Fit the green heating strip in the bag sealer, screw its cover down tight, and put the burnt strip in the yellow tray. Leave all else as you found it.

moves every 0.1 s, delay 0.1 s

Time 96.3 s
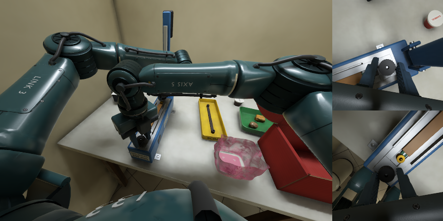C540 R479580304500600499570501572035e554524296 L495577370466588533570500572035e445519324 E514540

R500500500500519500500 L500500501500519500500
R499500500500539500500 L501500502500539500500e468493497
R499500500500551500494 L501501502499551500495
R498500500501556500500 L502501501499556500500
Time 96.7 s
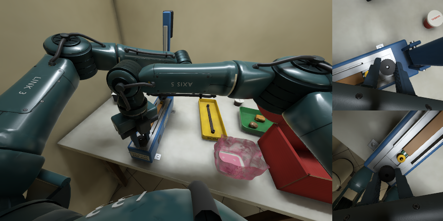C540 R479580304500600499575501566028e554523296 L496577370469588535575500566027e442518323 E514540

R498500501501558500500e498487497 L502501500499557500500e452506492
R499500501500558500500 L503501500499557500500
R499500502500557500500 L503501499499557500500e460512490
R499500502500554500500 L503501499499554500500
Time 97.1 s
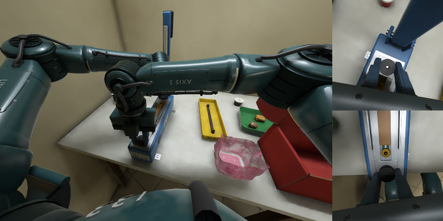C540 R478580304499600499599501483028e553519295 L497577370508588547599500483027e422520321 E514540

R500500502500550500500 L502501498500550500500
R500500502500548500500 L502501498500547500500
R501500502500548499500 L502501498499547500500
R501500502500547499500 L502501498500545500500
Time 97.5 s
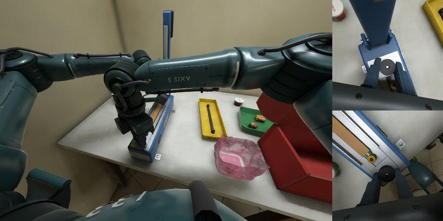C540 R477580304499600499568500427028e552516294 L497577370534588532568500427027e411527318 E514540

R502500502500541499500e497487495 L501501498500539500500
R502500501500527499510 L501501498500527500510e509513506
R502500500501502499507 L501501499500502500508
R501500499500479500509 L501501500500478500514
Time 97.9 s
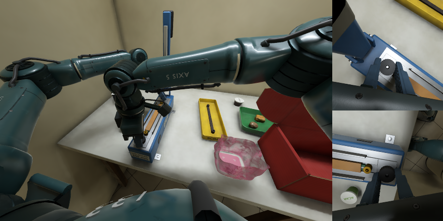C540 R477580305499600500512500401032e551511292 L498577369547588506512500401027e413533320 E514540

R500500498500463500500 L500501501500462500500
R501500499500456500500 L500501501500456500500e496485496
R501500498500453500500 L499501501500453500500
R501500499500453500500 L499499502501453500500
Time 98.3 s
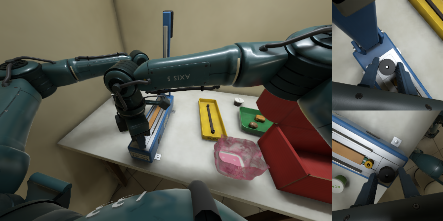C540 R477580304499600500546500411041e552515294 L498577369541588521546500411033e411530318 E514540

R501500499500451500500 L498500502501451500500e521483506
R502500500500448500500 L498500501500447500500
R502500499500445500500 L498499501500444500500
R502501500500444499500 L498499501500443500500e545490510
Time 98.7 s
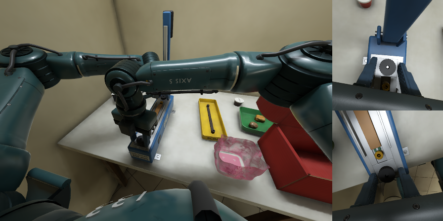C540 R478580304499600499596501471041e553519295 L497577370513588545596500471041e419524320 E514540

R502501500500443499494 L497500500501443500494
R502500501500443500500e501507502 L497500499501443500500
R502500501500448500500 L498500498501448500500
R502500501500458500500 L498499498500458500500
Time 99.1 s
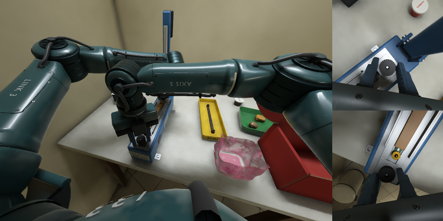C540 R478580304500600499591500541035e554523296 L496577370480588543591500542035e438521324 E514540

R501501500500477500488 L499500499500478500488
R500500500500503500500 L500500500500504500500e498497499
R499500500500528500500 L501501501500528500500e478494498
R498500500500545500500 L501501501500545500500
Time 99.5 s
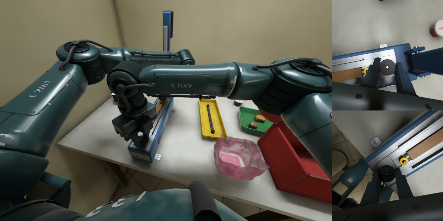C540 R479580304500600499562500579028e554525296 L495577370463588529562500579029e446522325 E514540

R498500500500554500495 L502501501499554500494e454498495
R498500501500557500500 L503501500499556500500
R498500501500558500500 L503502500499557500500
R499500502500558500500e498487496 L503502499499557500500e457510489
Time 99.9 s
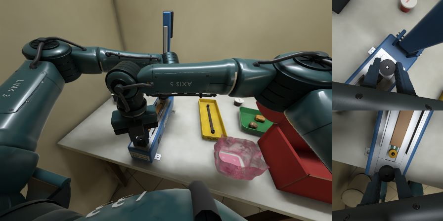C540 R478580303500600499599500516027e554522296 L496577370493588547599500515028e429521323 E514540

R499500502500556500500 L503502498499555500500
R500500503501553500500 L502502498499551500500
R500499503501550500500 L502502498499548500500
R501499503500549500500 L502502498499547500500
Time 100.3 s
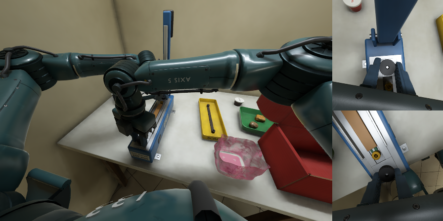C540 R477580304499600499581500442027e553517294 L497577370528588538580500441028e413526319 E514540

R501499503500549500500 L502502497499547500500
R502499502500545499500 L501502497500543500500
R502499502501538499500 L501502498500537500500
R502499501501526499500 L501502498499525500500
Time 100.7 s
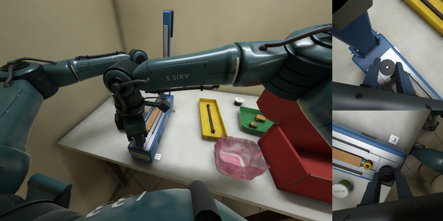C540 R476580304499600500527500404027e552513293 L498577369546588513527500404028e412533319 E514540

R503499500500512499500
L501502499500503501500
hold
R501500500500500500500
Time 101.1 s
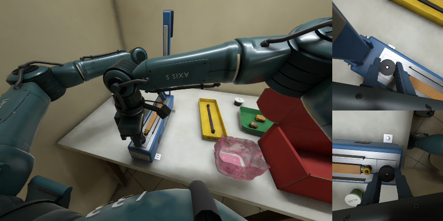C540 R476580305499600500505500400027e551512293 L498577369548588503505501400028e414535320 E514540

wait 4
R500500500
hold
hold
hold
R501500500500488499510 L501502500499487500510
R502499499500475499514 L500502501500474500513
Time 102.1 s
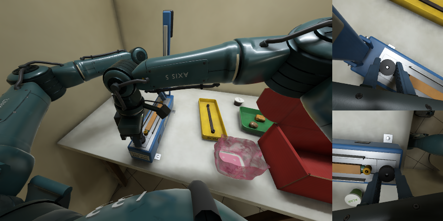C540 R476580305499600500507500400028e551512293 L498577369547588503506500400029e414535320 E514540

R502499499500464500500 L499501502500463500500
R501500499500457500500 L499499502500456500500e497485497
R501501498500453500500 L499499502500453500500
R501501498500451500500 L499499502500452500500
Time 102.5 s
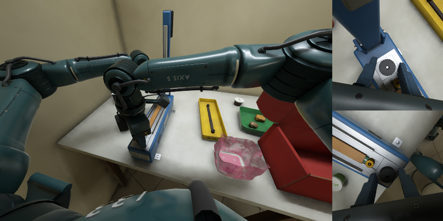C540 R477580304499600500550500414041e552515294 L498577370540588524551500414041e411531318 E514540

R502500499500450500500 L498500502500450500500e520484506
R502500500500447500500 L498500501500446500500
R502500500500445500500 L497499501500444500500
R502500500500444500500 L497500501500443500500e545490511
